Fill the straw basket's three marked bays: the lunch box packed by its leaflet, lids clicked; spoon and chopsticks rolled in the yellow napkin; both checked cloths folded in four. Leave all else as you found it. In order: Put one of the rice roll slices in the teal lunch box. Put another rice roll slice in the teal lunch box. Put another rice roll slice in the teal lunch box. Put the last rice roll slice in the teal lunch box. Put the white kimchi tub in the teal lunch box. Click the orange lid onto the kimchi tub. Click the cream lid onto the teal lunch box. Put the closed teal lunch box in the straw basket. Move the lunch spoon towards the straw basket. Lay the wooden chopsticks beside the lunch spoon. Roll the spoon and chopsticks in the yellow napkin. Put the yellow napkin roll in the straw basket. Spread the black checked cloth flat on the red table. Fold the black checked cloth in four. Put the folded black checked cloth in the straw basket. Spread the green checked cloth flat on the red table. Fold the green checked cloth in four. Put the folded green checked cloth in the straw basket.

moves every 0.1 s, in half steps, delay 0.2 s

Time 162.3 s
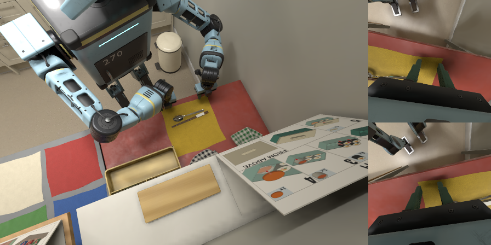C570 R486735353500600500593500536040e440650299 L540735374500600500593500536040e545683451

R500512500 L500512500
R500508500 L500508500
R500508500 L500508500
hold
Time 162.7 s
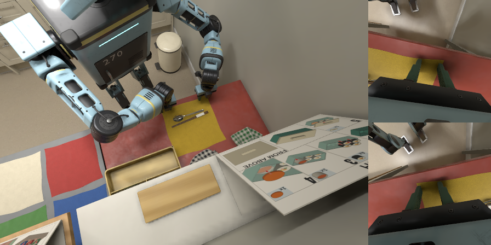C570 R486739353500600500593500536040e440653299 L541739375500600500593500536040e544684452

R500506500 L500504500
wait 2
R502506501500500500495 L498504499499500502495
R504506501500500500490 L496504499499500502490
R506506502 L494504498
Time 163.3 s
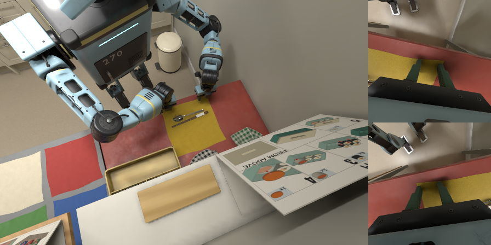C570 R486739353500600500593500536040e440653300 L541739375501600500593499536040e544684452

R506506502500500500496 L494504498500500500495
R506506502 L494504498
R506506502500500500496 L493504496499500502496
R505506504 L493502496
